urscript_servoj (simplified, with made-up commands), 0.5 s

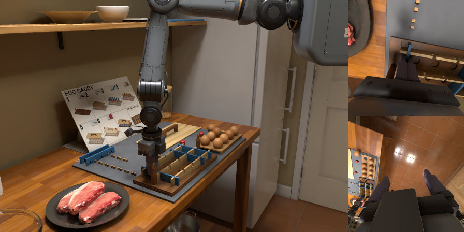R joints 153 4 -134 116 -29 43 -159, 390 -29 443, 0 0 -100, 0 -100 0, 94. L joints 4 101 -110 99 16 1 -33, -53 624 52, 0 1 -100, 87 -49 0, 5. Torso joints 774. Base. Camera -1011 487 559, 95 6 -30, 6 -100 -1
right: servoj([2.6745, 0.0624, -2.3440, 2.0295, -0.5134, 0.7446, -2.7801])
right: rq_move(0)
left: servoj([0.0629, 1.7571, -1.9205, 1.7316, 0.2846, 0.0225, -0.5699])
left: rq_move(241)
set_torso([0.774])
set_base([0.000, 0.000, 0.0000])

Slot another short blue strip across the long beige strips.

left: servoj([0.0586, 1.7956, -1.9150, 1.7639, 0.2807, 0.0289, -0.5802])
left: rq_move(201)
set_base([0.000, 0.000, -0.0004])
